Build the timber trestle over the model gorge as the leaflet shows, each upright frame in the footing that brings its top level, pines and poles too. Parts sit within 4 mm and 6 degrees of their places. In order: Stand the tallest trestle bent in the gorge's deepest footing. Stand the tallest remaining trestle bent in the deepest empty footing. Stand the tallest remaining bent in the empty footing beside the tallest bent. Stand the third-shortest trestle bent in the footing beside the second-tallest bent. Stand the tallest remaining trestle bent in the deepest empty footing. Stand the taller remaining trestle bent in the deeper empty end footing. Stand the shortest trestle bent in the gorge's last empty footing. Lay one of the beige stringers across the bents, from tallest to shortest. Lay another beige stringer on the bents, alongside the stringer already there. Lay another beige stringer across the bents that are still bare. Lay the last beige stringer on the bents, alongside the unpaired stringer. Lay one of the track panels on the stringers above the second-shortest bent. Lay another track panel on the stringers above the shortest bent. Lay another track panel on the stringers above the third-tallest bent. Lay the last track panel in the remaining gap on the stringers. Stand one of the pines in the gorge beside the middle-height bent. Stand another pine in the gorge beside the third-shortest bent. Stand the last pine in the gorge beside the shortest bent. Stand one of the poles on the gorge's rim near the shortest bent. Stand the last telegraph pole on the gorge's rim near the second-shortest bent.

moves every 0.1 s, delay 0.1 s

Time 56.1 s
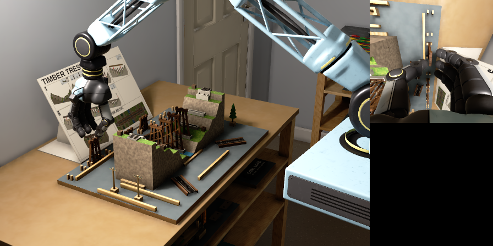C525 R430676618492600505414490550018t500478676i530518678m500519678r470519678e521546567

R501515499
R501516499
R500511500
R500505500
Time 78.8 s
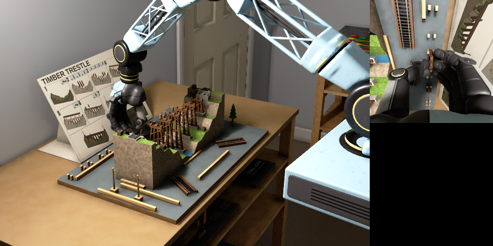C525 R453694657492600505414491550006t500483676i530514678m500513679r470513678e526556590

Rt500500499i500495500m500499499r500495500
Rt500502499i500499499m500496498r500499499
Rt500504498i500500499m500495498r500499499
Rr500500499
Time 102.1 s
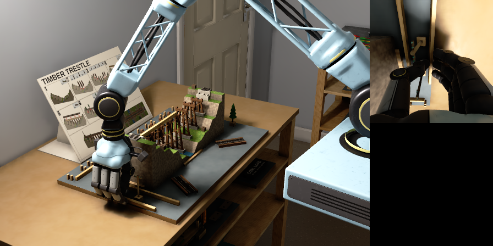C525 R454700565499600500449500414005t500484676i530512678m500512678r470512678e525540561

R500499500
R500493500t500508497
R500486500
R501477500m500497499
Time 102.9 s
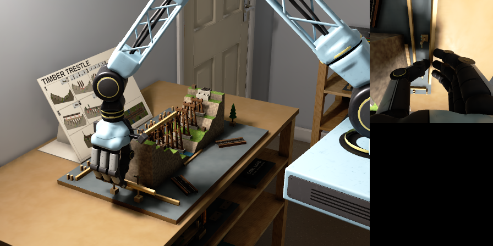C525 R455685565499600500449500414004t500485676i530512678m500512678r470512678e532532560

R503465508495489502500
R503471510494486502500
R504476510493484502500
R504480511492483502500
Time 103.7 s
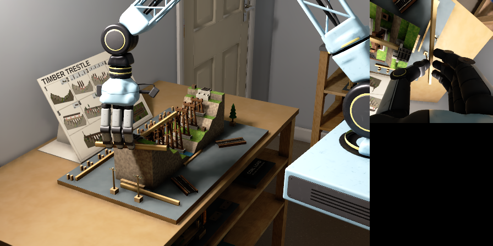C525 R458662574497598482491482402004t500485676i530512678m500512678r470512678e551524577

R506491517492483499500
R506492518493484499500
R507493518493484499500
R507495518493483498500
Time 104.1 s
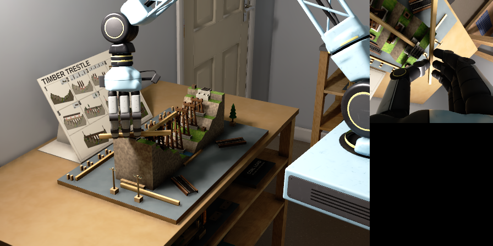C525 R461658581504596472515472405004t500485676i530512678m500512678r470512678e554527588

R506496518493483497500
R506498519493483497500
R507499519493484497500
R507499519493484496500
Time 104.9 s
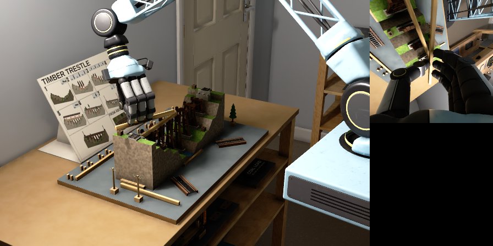C525 R468656597529588462555452432004t500485676i530512678m500512678r470512678e550543605

R507500520495483494500
R507503521496484494500
R508506521497484494500
R506512515497487495500
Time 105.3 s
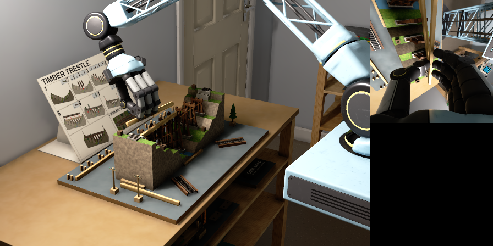C525 R471656606545582465565443450004t500485676i530512678m500512678r470512678e545552609

R503515507498491496500
R501511502500495498500
hold
hold
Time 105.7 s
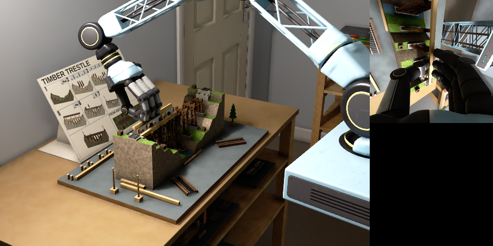C525 R473661609553579469568439460004t500485676i530512678m500512678r470512678e540559611

hold
R499501501499499499500
R498502502498499498500
R498503502
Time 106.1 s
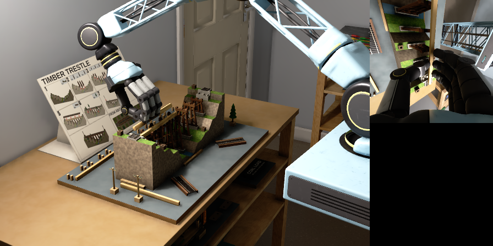C525 R473661610554578469568438461004t500485676i530512678m500512678r470512678e540560611

R500503500
R501503499
R500504500
R500504500
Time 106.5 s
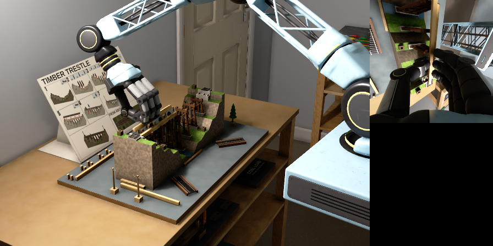C525 R472662610554578468567437461004t500485676i530512678m500512678r470512678e538562611

R500502500
hold
R500501500
hold
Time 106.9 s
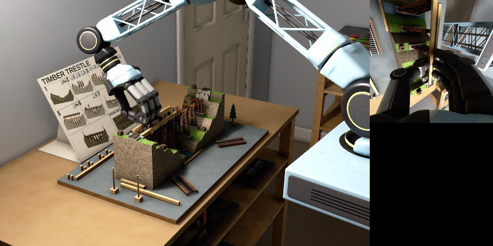C525 R472663610554578468567437461004t500485676i530512678m500512678r470512678e538562611

hold
R500501500
R500502500
R500503499
R500503499
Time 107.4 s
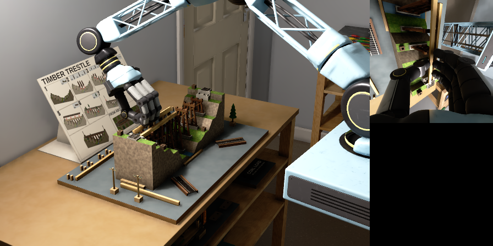C525 R472664610554578468567437461004t500485676i530512678m500512678r470512678e538563611

R500503499
R500503499
R500502499
hold
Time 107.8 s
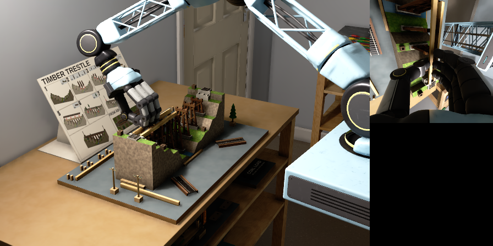C525 R472665610554578468567437461004t500485676i530512678m500512678r470512678e538563611

hold
Rt500506498i500497499r500497499
Rt500502500i500499500m500499500r500499500
Rt500499500i500501500m500501500r500501500
hold
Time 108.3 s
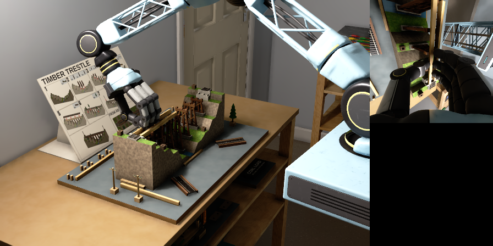C525 R472665609554578468567437461005t500485676i530513678m500513678r470512678e538563611

Ri500501500m500501500r500501500
Rt500499500i500501500m500502500r500501500
Rt500497500i500503500m500503500r500503500
hold
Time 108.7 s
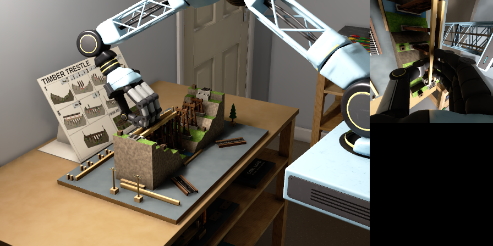C525 R472665609554578468567437461007t500484676i530514678m500514678r470514678e538563611

Rm500501500r500503500
Rm500501500
R500499500
R500497500
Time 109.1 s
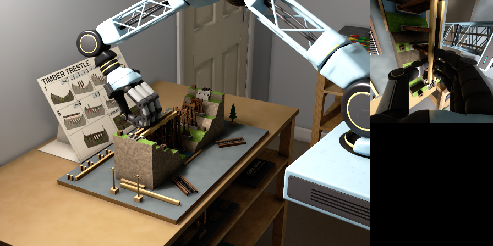C525 R472665609554578468567437461012t500481676i530516678m500516678r470517678e538563611

R500495500
R500496500
R501498499
hold
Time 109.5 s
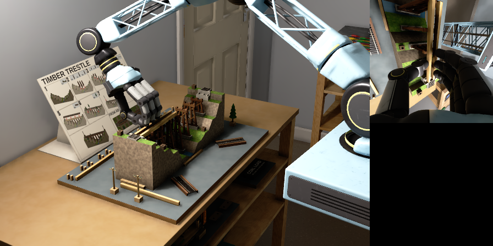C525 R472664609554578468567437461012t500481676i530516678m500517678r470517678e538563611

hold
hold
R500498500
R500495500
R499491501
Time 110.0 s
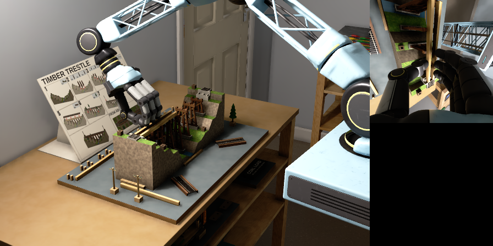C525 R472664609554578468567437461012t500481676i530516678m500517678r470517678e538562611

R499487501
R498485500500500501500
R490488502502500504500
R480495504503500506500
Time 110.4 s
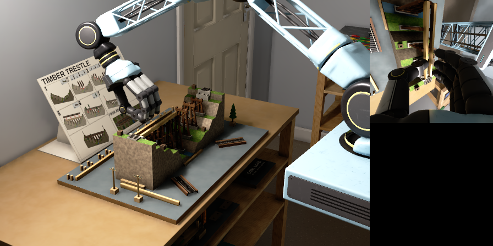C525 R472659609554578468568438461012t500481676i530516678m500517678r470517678e539560610

R471507505505500509500
R466519506507500512500
R464523506509500514500
R463526506510500516500
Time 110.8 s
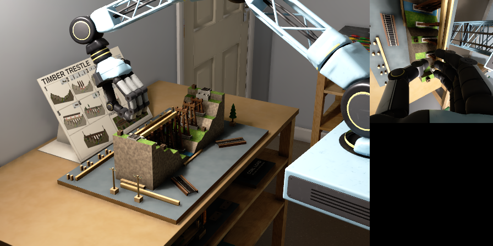C525 R460661612543586474575450457012t500481676i530517678m500517678r470517678e536561608

R464529506510500517500
R467532506510500518500
R471535506509500517500
R476537504509500516500
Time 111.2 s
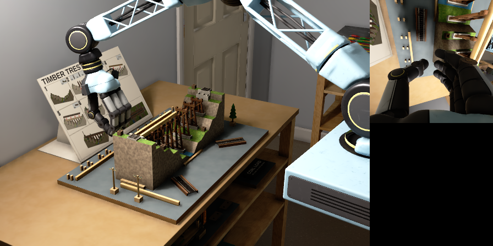C525 R444674615522597487584474452013t500481676i530517678m500517678r470517678e534562607

R484538502508500514500
R491534500506500511500
R497528500504500508500
R499522500503500506500
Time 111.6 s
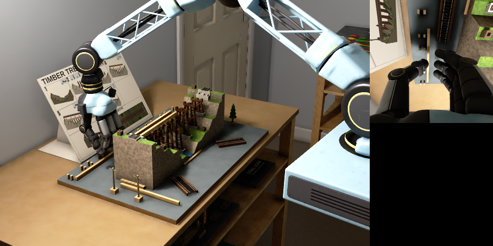C525 R436689616504600497586495450013t500481676i530517678m500517678r470517678e533564607

R500512500
hold
hold
R501506501
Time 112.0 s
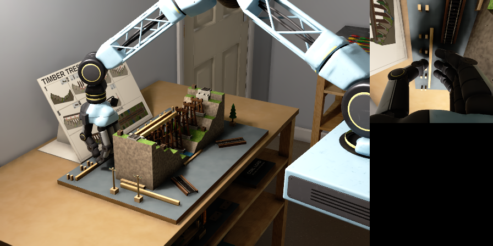C525 R435695616499600500587501450013t500481676i530517678m500517678r470517678e533564607

R500513501500499500500
R500514501
R500510500
hold
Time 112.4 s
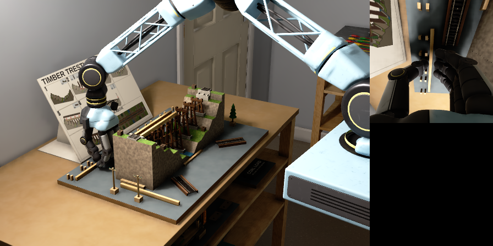C525 R435700617499600500587501451013t500481676i530517678m500517678r470517678e532566607

hold
hold
R501500499
Rt500500499
hold
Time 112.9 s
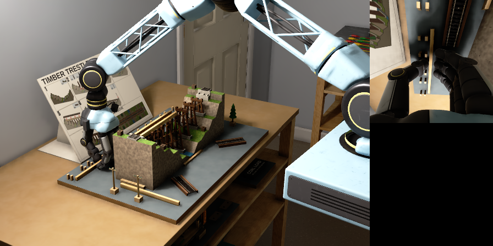C525 R435700616499600500587501451013t500481676i530517678m500517678r470517678e532567607

hold
hold
hold
Rt500502501i500496500m500497501r500496500
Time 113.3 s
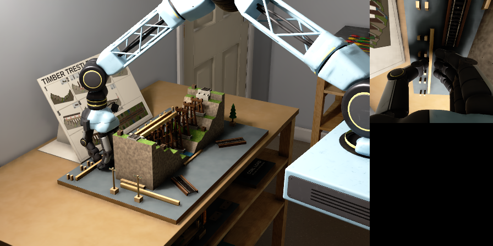C525 R435700616499600500587501451012t500481675i530517678m500517678r470517678e532567607

Rt500504501i500495500m500496501r500494500
Ri500495500m500495500
Rt500505500i500494500m500494500r500494500
Rt500501499i500498499m500493499r500497499
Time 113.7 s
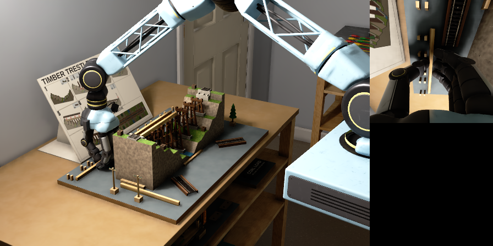C525 R435700616499600500587501451007t500483676i530513678m500514679r470513679e532567607

Rt500502499m500499499r500498499
Rt500505498i500498499m500499499r500497499
Rt500509497i500497499m500498499r500497499
Rt500510496m500496498r500496498
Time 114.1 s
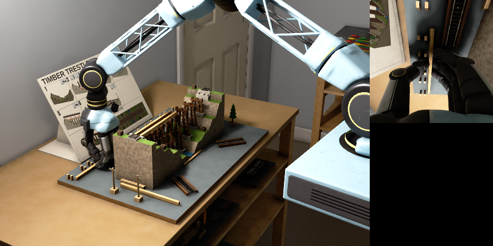C525 R435700616499600500587501451005t500483676i530512678m500512678r470511678e532567607

Ri500496498
R500496500500501500500t500508497r500495498
R501489500500503500500
R501481500499507499500
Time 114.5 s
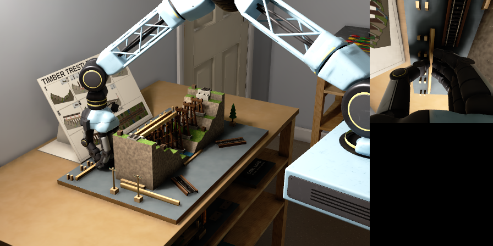C525 R435700616499600500587501450003t500485676i530512678m500512678r470511678e532566607

R501476501499512499500
R501474502499516499500
R502474502499518498500
R503475502498519498500
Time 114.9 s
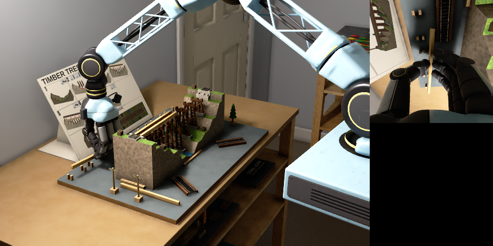C525 R436691617500600499577499437003t500485676i530512678m500512678r470511678e534561605

R504477503498518498500
R506478504498518499500
R506479504498518499500
R508481504498518498500
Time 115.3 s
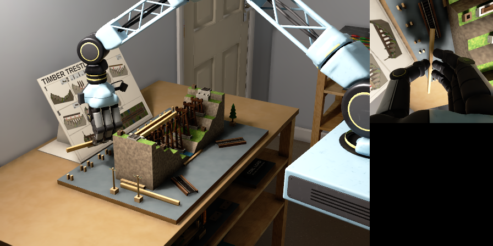C525 R438680618501600496557496418003t500485676i530512678m500512678r470511678e536555603

R508482505498518498500
R509483505498518499500
R510483506498519499500
R512484506498518499500
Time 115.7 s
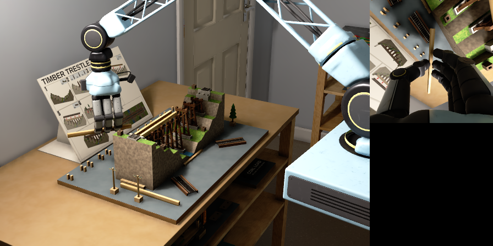C525 R441672619501600493532493406003t500485676i530512678m500512678r470511678e540549602

R512485506498518500500
R513487507498518500500
R514488508498518500500
R514490507498518500500
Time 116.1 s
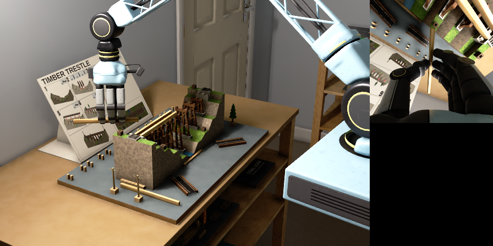C525 R446666622499599490505490401003t500485676i530512678m500512678r470511678e545543601

R514490507498518500500
R515491507497518499500
R515492508497518500500
R512494506498514500500
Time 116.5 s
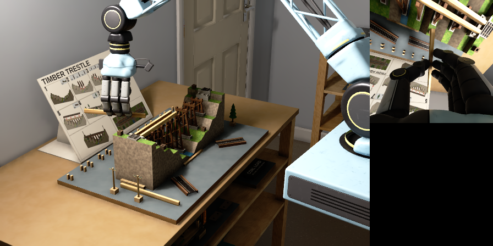C525 R452662625496599487477486404003t500485676i530512678m500512678r470511678e551538600

R507497503
R501499501500501500500
hold
hold
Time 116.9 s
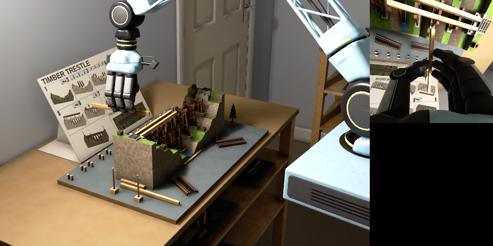C525 R455660627494599486465485408003t500485676i530512678m500512678r470511678e554535600

R507497503500508500500
R514496506499516500500
R518495508498518501500
R517495508498518502500e513486494
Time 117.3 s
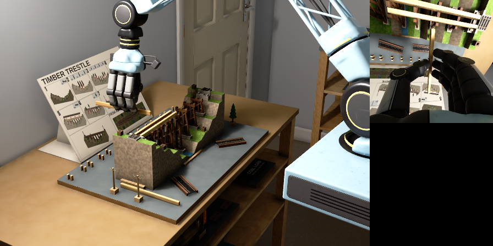C525 R458659628492599486455484412003t500485676i530512678m500512678r470511678e556533599

R517496508498519501500
R517496508498518501500
R517498509499518501500
R517498508499518501500
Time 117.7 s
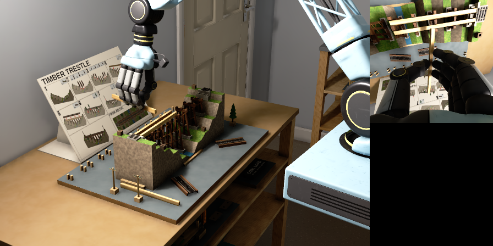C525 R466657632486598486433481429003t500485676i530512678m500512678r470511678e561528596

R518498506499518501500
R518498508499518502500
R518499509499518502500
R518499508499518502500
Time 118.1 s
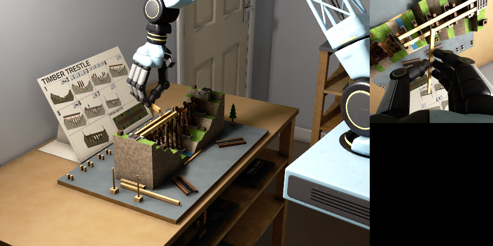C525 R473657635481598489416478450003t500485676i530512678m500512678r470511678e567523593

R518499507499518501500
R519498508499518501500
R519498509500519502500
R519499508500518502500
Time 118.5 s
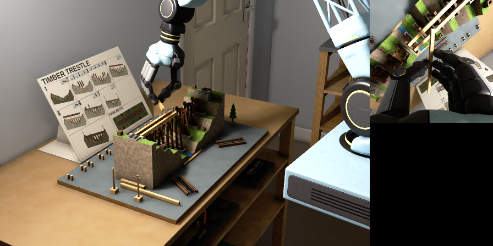C525 R481656639476597494406475475003t500485676i530512678m500512678r470511678e572519590

R519499507500518502500
R520499508500518501500
R520498509500518501500
R520499509500518502500
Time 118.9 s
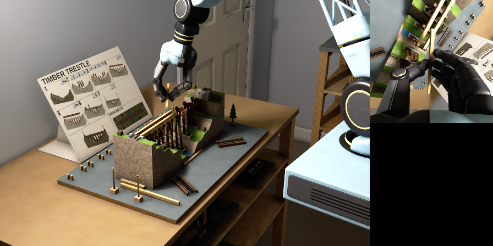C525 R489656643472596501404472502003t500485676i530512678m500512678r470511678e576515586

R521499509500518502500
R522500509501518502500
R523502509501519501500
R522506509501518501500
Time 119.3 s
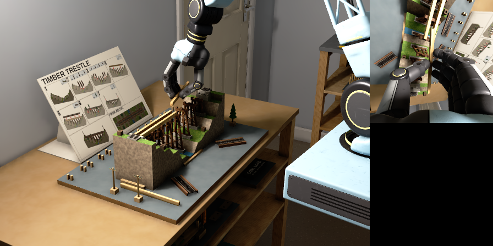C525 R498656647470595509409469528003t500485676i530512678m500512678r470511678e579511581

R515512507501514501500
R508515504501510501500
R503510501
hold
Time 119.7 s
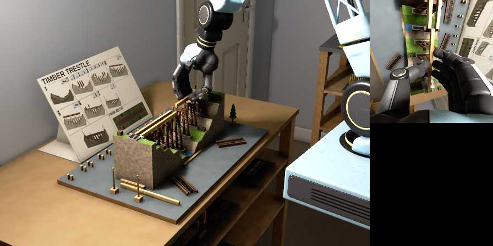C525 R505660650471594516418467547003t500485676i530512678m500512678r470511678e578511580

hold
R500500500
hold
R501502500501500501500
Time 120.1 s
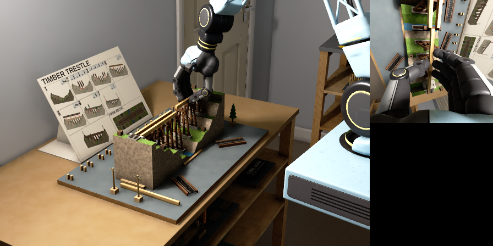C525 R505661650471594517418467547003t500485676i530512678m500512678r470511678e578511580

R502503499502499503500
R502503499
R501503500
R499504500
